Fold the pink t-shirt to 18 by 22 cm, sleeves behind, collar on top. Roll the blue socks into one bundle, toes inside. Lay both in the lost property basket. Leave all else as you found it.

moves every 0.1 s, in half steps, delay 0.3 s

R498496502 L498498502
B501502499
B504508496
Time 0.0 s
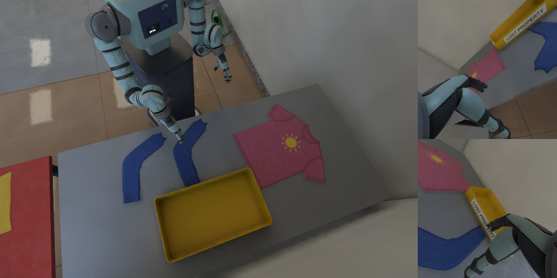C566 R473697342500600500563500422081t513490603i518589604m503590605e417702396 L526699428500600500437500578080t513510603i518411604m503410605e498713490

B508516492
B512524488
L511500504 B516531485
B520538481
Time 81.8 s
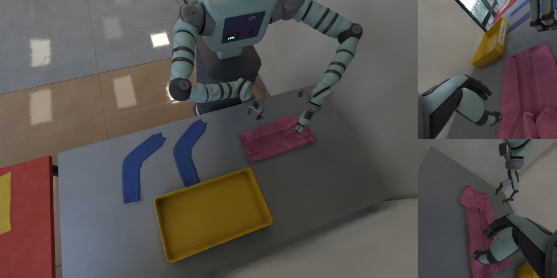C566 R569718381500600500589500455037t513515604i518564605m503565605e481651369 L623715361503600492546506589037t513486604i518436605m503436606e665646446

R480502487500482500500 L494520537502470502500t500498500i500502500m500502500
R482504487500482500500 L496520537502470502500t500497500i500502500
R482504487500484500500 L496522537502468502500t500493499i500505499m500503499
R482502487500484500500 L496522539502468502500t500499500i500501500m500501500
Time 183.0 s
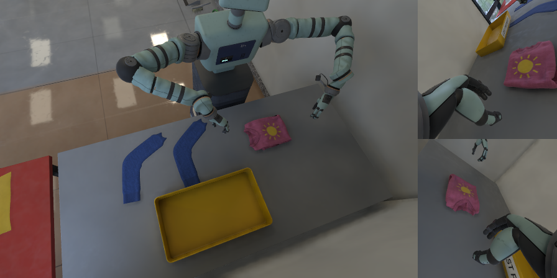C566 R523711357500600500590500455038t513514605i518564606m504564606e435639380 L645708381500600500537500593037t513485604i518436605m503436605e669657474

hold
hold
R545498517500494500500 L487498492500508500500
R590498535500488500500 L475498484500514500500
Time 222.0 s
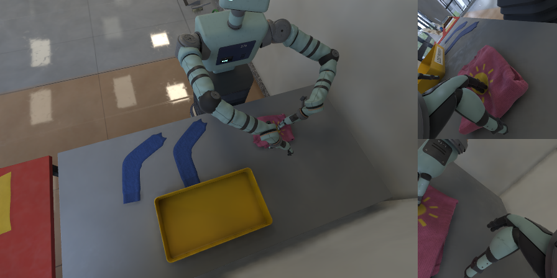C566 R601728335508600497595492469081t513491604i518588605m503588605e509660362 L623742379515599505592484534078t512504605i517412604m504413605e664684450

R482482503502508502500t500508502i500493501m500497500 L502510502491500524500t500499500i501504501m500502501
R480482501502508502500t500502500i500498500 L500506502494500515500t500497500i500507501m500505500
R478484501500508502500t500505501i500499500m500499500 L496502501t500496500
R476482502500508500500t500498499m500499500 Li500505500m500505500
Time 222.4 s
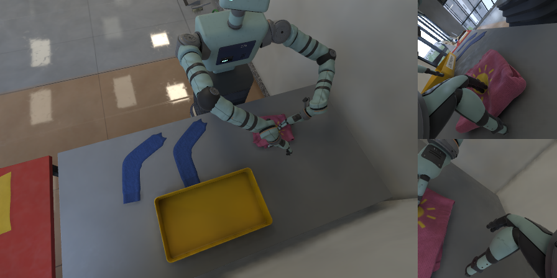C566 R598724335507600498593493463079t513494605i518584606m503587605e506655362 L624745379497600499594503535077t512504605i518414605m504414605e665688455

R476482504502508500500t499500500i500499500 L494500501t500497500i500505500m500506500
R474484504500508502500t500505501i500496501m500497500 L494500499500500500500t500497500i500505500
R472486504500508502500t500503500i500497500m500496500 L492500499t500497499i500506500m500506500
R470484505500508502500i500498499m500495500 L492500499t500497499i500506500m500506500
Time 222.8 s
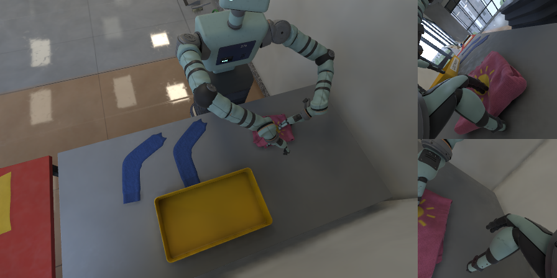C566 R593721335507600498590493458075t513496605i518583606m503585605e503649361 L623745379495600498593506535068t512500605i518420605m504418605e664689455

R468484505500508502500i500501500m500499500 L492500499t500496500i500506500m500506501
R468484505502508502500t500498499i500502499m500499500e484476502 L492500499t500495500i500506500m500505500
R467488507502508502500t500502500i500497500m500496500 L492500499500500500500t500494500i500506500m500505500
R465486507500508502500t500503500i500497500 L494500501i500505500m500505500
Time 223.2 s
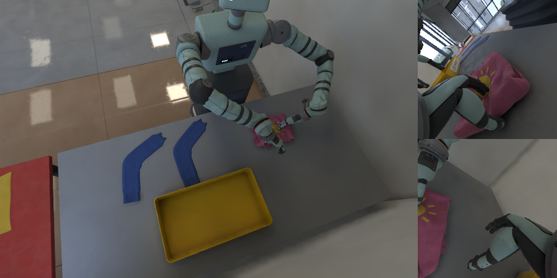C566 R588719336505600497588494453067t513500605i518579606m504580605e500645361 L622745379494600498593506535060t513496604i518424605m504423604e664690455

R463486508500508502500t500504500i500496500m500495500 L494500501t500495500i500506500m500505500
R461488508500508502500i500497500
R459488508502508500500t500501500i500499500m500499500 L496500501m500505500
R457488509502508502500t500507500i500496500m500497500 L496500501500500500500i500501500m500500501
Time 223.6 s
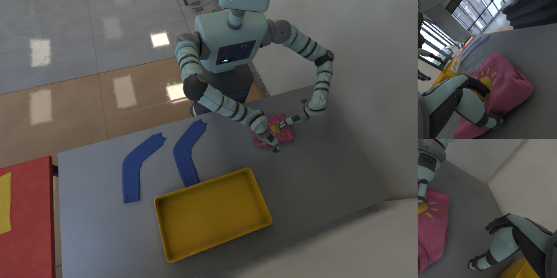C566 R581716337504600498585495447064t513501605i518578606m504577605e495640362 L620745378494600498593507535049t513491604i518429605m504428605e664690454

R455490509500508502500t500503500i500497500m500496500 L498500502t500493499i500505500m500502500
R455490511500508502500t500503500 Lt501488499i500508500m500503500
R455490511500508502500t500501500m500499500 L503500504t501491499i500507500
R451490512502508502500t500507500i500496500m500498500 L505500503502500498500t500497500i500503500m500501500
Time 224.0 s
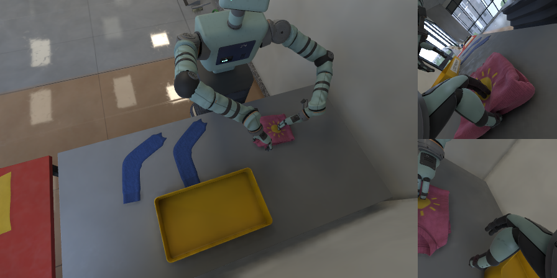C566 R572714338503600498581496442057t513505605i518575606m504574605e487636362 L620745378493600497593507535044t513488604i518432605m504431605e664690454

R449492512502508502500t500502500i500497500m500497500 L505500503t500505501i500499500
R450492514500508502500t500502500i500497500 L503500504t499513501i500492500m500494501
R448494514500508502500t500501500 L503500504499500496500t500513501i500492500
R446494514502508502500t500500499m500498500 L503492504501500496500i500492500m499494501
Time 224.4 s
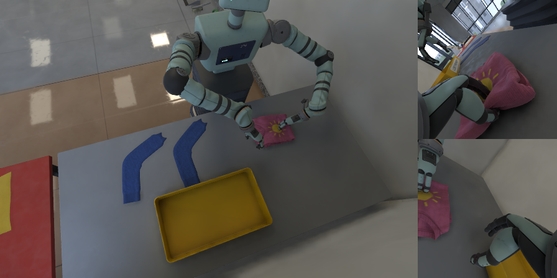C566 R560712341502600499577497436048t513510605i518571606m504571605e476633364 L621745378494600498593506535033t513480604i518436605m504433604e664690454

R444494515502506502500t500501500m500499500 L498484502501500496500i500494500
R442494515500508502500t500506499i500495499m500497499e460488516 L498468500501500494500t500502500i500495500
R442494517500508502500t500504500i500496500m500496500e454492517 L498452500i500499500m500499500
R440496519502508502500i500495500e452500518 L496440503501500496500i500502500m500501500
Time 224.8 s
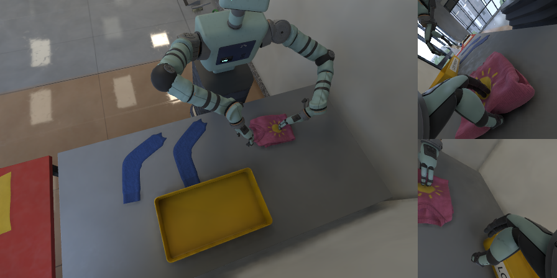C566 R550711343502600499574498433046t513511605i518570606m504569605e468632365 L621744379496600499594505535051t513492605i518428605m504428605e664689454

R440498519502508502500t500504500m500498500e452500519 L498436502501500496500
R461498512t499500500 L498456502502500498500
R487498506 L498482502
hold
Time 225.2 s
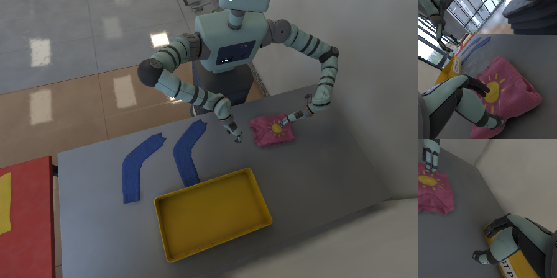C566 R536711347501600500569499428037t513515604i518564605m504565605e454631371 L621732378500600499594500535053t513493605i518427605m503427606e666681453

Rt500499500
hold
hold
B500498500
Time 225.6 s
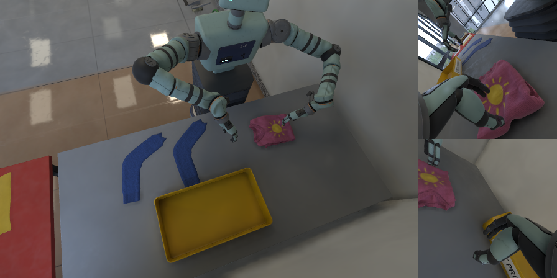C566 R534711348500600500569500427037t512515604i518564605m504564605e453631371 L621730378500600500594500535053t513493605i518428605m503427606e666680453

B500492500
B500483500
R492498499 B500473500
B500464500
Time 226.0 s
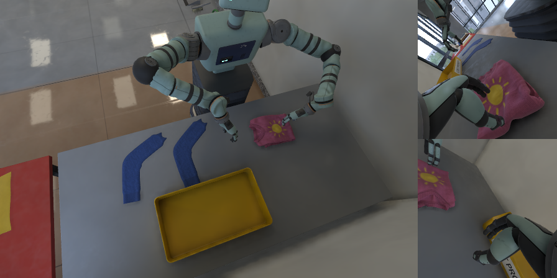C566 R534710348500600500569500427037t513514604i518564605m504564605e452630371 L621730378500600500594500535053t513493605i518428605m503427606e665680453

B500456500
B499449500
B499443500
B500438500
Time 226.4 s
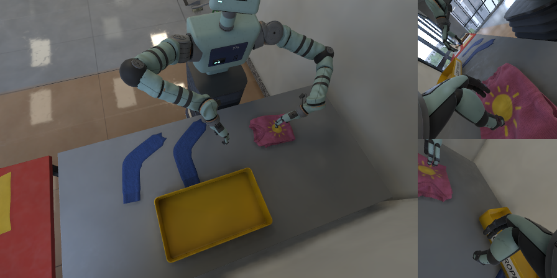C566 R519711343500600500569500427037t513514604i518564605m504564605e437631366 L606730373500600500594500535053t513493605i518428605m503427606e651680448

B500435500
B499433500
B499432500
B500433500
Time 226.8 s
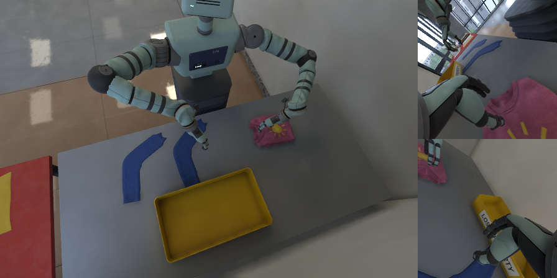C566 R493710335500600500569500427037t513514604i518564605m504564605e412630358 L580730365500600500594500535053t513493605i518428605m503427606e625680440

B500435500
B499438500
B499443500
B500449499
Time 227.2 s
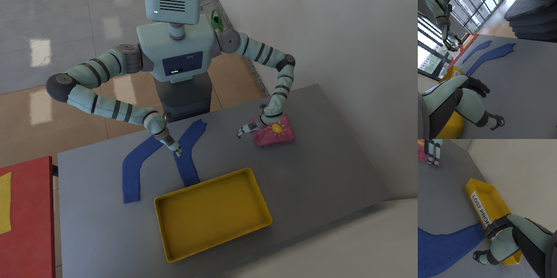C566 R465711325500600500569500427037t513514604i518564605m504564605e384630349 L552730356500600500594500535053t513493605i518428605m503427606e597680431

B500457499
B500465500
B500473500
B500482500
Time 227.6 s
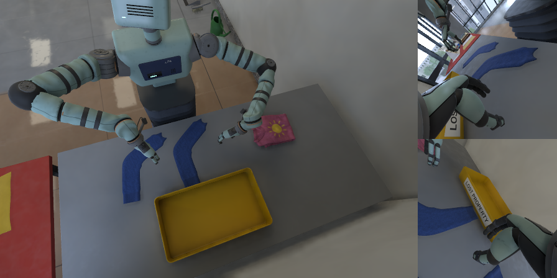C566 R442711318501600500569500427037t513514604i518564605m504564605e362630342 L530730349500600500594500535053t513493605i518428605m503427606e575680424

hold
hold
hold
hold
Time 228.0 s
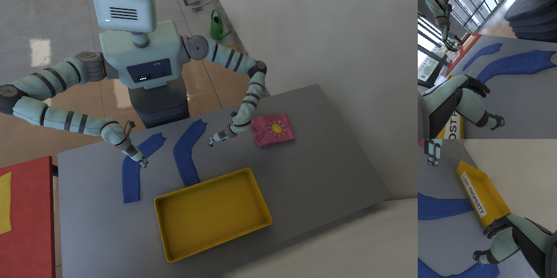C566 R434711315501600500569500427037t513514604i518564605m504564605e354630340 L522730346500600500594500535053t513493605i518428605m503427606e568680421

hold
hold
R520510499500490500500 L488500512500506500500i500501500
R548522499500480500500 L482506525500510500500t500495500i500504500m500502500
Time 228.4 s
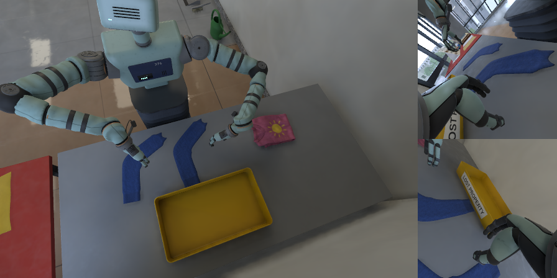C566 R436710316500600500569500427037t513514604i518564605m504564605e354630340 L523730347500600500594500535053t513493605i518428605m503427606e568680421

R559526499500478500500 L482508529500512500500t500499500i500502500
R556526497500478498500 L482508529500512500500t500497500i500502500
R554526498500478498500 L480508529500512500500t500492499i500506500m500504499
R554526498500476498500 L478506528500512500500t500499500i500502500m500501500
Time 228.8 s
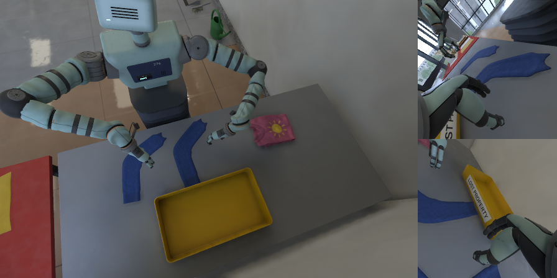C566 R444715315500600500577501436037t513514604i518564605m504564605e362633335 L520731351500600500596500529049t513491605i517430605m503429606e568681423

R554526498500476498500 L478506528500512500500t500494500i500505500m500503500
R554526498498478500500e563514486 L478508528500512500500t500502500i500499500m500501500
R554526498498478500500e567514490 L480508527500512500500
R554526498500478498500e564516492 L480506527500512500500t500502500i500499500m500501500
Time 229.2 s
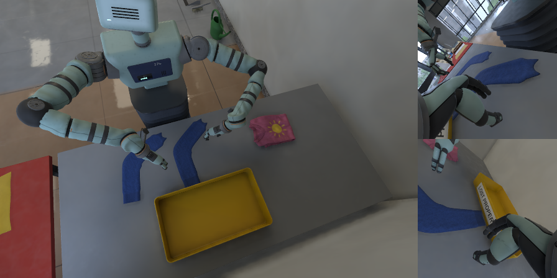C566 R457721314500600501587500450037t513514604i518564605m504564605e374637331 L515734356500600500598500520043t513488605i517434605m503431605e568682425

R552526498500478498500 L478506530500512500500
R552524496500478498500e562524496 L478508530502512500500t500499500i500501500m500502500
R554524496500478498500e556538495 L478506528502514500500t500495500i500503500
R554526498498478498500e539558492 L478506526500514500500t500498500i500502500m500502500
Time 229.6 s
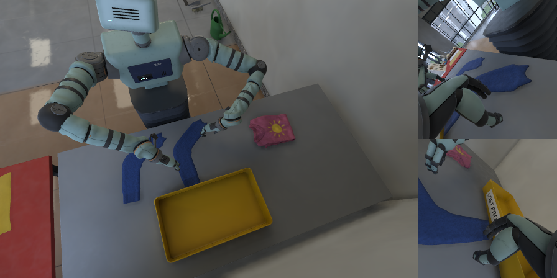C566 R469728313500600500594500466037t513514604i518564605m504564605e388640329 L511736362500600499599500511043t513489605i517433605m503432605e568683426

R552526498498478500500e527578490 L478508528500512500500t500496500i500503500
R552526496500476500500e523590492 L478508528500512500500t500499500i500501500m500502500
R552526496500476498500e530588499 L478506528500512500500
R548524499498478498500 L482506525500510500500t500501500
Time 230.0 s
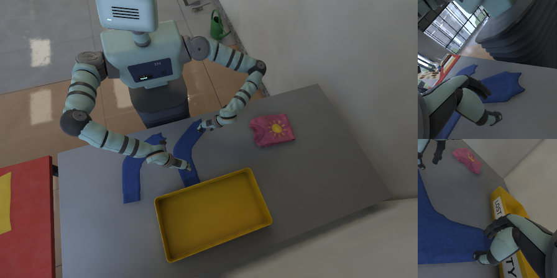C566 R482734312499600500598501482037t513514604i518564605m504564605e398651328 L507738368501600500600499501038t513486605i517436605m503434605e568684427

R528514500 L488502516500506500500
R508502501500496498500
L496498503
hold
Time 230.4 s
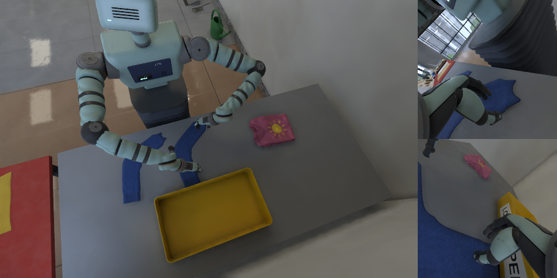C566 R491739312500600501600500496037t513514604i518564605m504564605e403664328 L504740373501600500600499494036t513485605i517436605m503436605e568685427

R496500503
R498510502 L498506502
R498518502 L498516502
R499520504 L498520502
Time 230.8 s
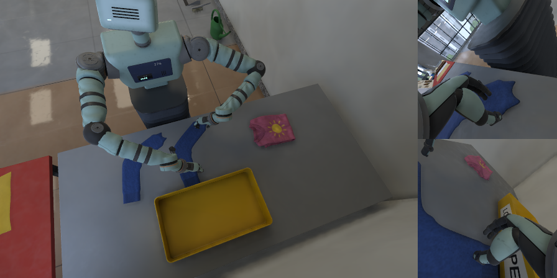C566 R492740311500600501600500497037t513514604i518564605m504564605e404667328 L503740373500600500600500494037t513486605i517436605m503436605e568686427

R498520502 L498518500
R498514502 L498512500
R498508502 L496506501
L496502503
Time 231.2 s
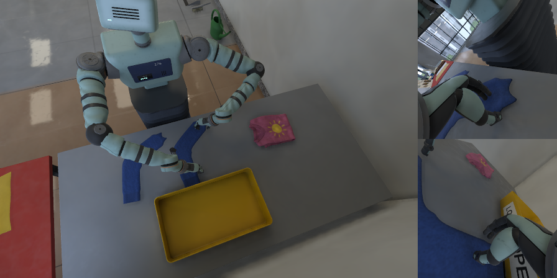C566 R492745312500600501600500497037t513514604i518564605m504564605e405670329 L503745373500600500600500494037t513486605i517436605m503436605e567688428

hold
L500500500i500499500
Rt501502500i500498500m500498500 Lt500498500i500501500m500501500
Rt501505500i500496500m500499500 L498500500t500495499i500503500
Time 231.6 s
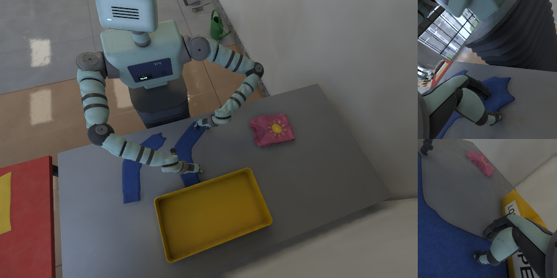C566 R492746312500600500600500497037t512514604i518564605m504564605e405671329 L503746373500600500600500494036t513486605i517437605m503437605e567689428

Rt500502500i500499500m500498500 Lt500498500i500501500
Rt501506500i500496500 Lt500495499i500503500m500502500
Rt501511498i500493498m500496499 Lt500499500i500502500
R496502503t500501500i500499500m499500500 L498500500t500497500m500501500
Rt501508499i500495499m500497500 L496500501t500491499i500507499m500503500
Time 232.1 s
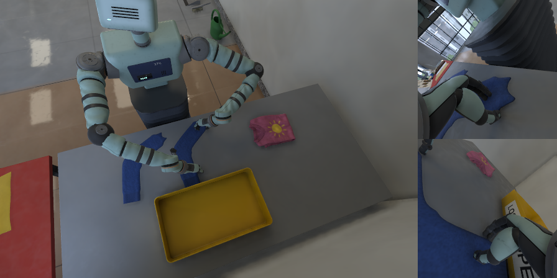C566 R492746312500600500600500497034t512516604i518561605m504563605e405671329 L503746373500600500600500494032t513483604i517438605m503438605e567689428

R494500501t501514497i500491498m500495499 Lt500498500i500503500m500503500
R492500501t502523493i499484495m500491498 L496500501t500492498i500506499
Rt502521492i499485495m500491497 L494500501t501484495i500511497m500506499
R494498501t502515494i500489496m500492498 L492500501t502477491i500516495m500508497
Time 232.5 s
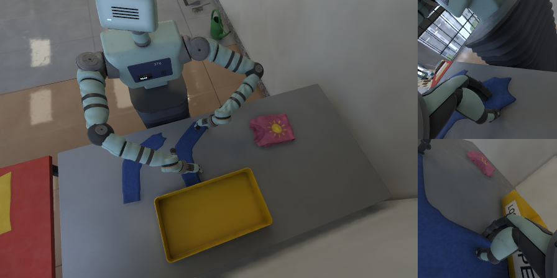C566 R492746312500600500600500497020t513524603i518554604m503560605e405671329 L503746373500600500600500494022t513477604i517442605m503440605e567689427

R492496501i500490497 L492498501t502480493m500508498
R492496503m500496500 L492496503i500509497m500506498
R492496503t502513495i499488496m500496500 L492496503m500504500
R492498503t502514494i499487495m500496499 L494498501t501494498i499507498m500503500
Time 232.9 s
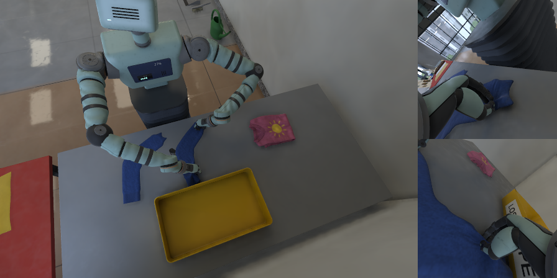C566 R491746312500600501600500497001t514535600i518548603m503551602e404671329 L502746373500600500600500494000t514460598i518453602m503448602e566690427

R492498501t502515494i499486495m500495499 L494498501t499512506i500494503m500496503
R492498501t502516493i500485494 L494498501t499510506i500497503m500500503
Rm501495499 L494496501i500499502
R494498501t503518492i500484493m501494498 L494498501m500501501
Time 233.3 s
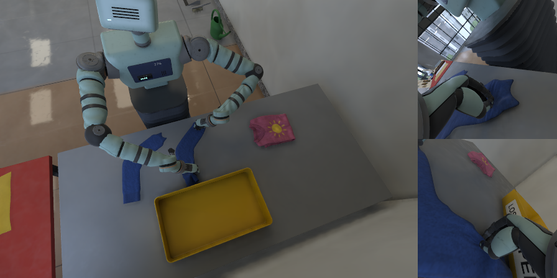C566 R490746312500600500600500497001t513535601i517548604m503549603e403671329 L501746373500600500600500494000t513459599i518453603m503452602e566690427

Rt501517492i497485494 Lt501491497i500504498m500501499
Rt501517493 Lt502483493i499508496m500504498
Rt502518492 Lt502482492i499509496
Rt503519491i501483493m500495498 Lt503481490i499511495m500506497
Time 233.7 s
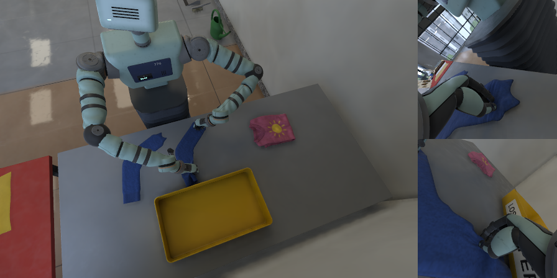C566 R489746312500600500600500497000t515535602i520547604m504548604e402671328 L500746373500600500600500494002t513467604i518453605m503452605e566690426

R496500503t504520491m500494498 Lt504482491i500512495
hold
Li500513494
Rt502521490m500493497 Lt501508504i499497502m501498503
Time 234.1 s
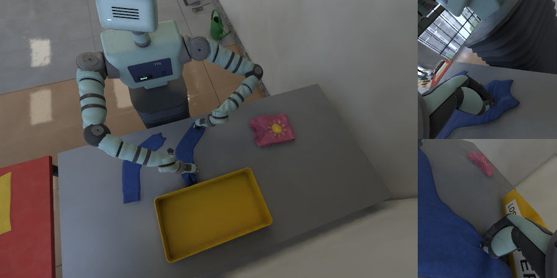C566 R489746312500600500600500497000t513535602i518547605m504547604e402671328 L500746373500600500600500494000t511458601i517454604m503455603e566690426

Lt501506504i498499502m501501502
Rm500492497 Lt501506504m501502502
Lt501502502i499502501m500504501
Ri494484493 Lt502500501i500504500m500505500
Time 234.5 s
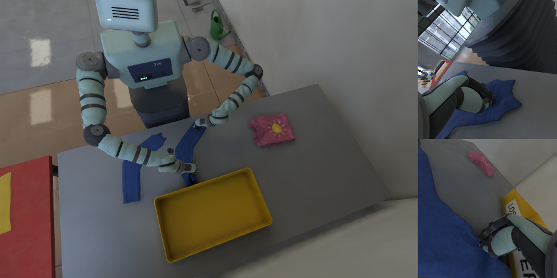C566 R489746312500600500600500497000t514535603i522545605m504547604e402670328 L500746373500600500600500494000t511458602i519456604m503454605e566690426

Li500505500m500506500
Li500506498m500506499
Rt502523489i495484492m500492496 Lt502493497i498507497m500504497
Lt504480492i497514494m501509496
